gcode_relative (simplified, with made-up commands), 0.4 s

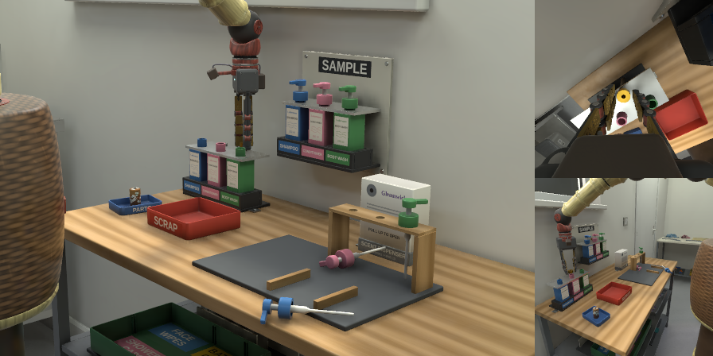R 744 387 157, 0 0 -100, -29 -96 0, 35. Base. Camera -69 -1326 517, 44 87 -23, 89 -45 1

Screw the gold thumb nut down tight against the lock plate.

G91 G1 X-0.4 Y-0.2 Z-0.1 A0.0 B0.2 C45.9 S35.0
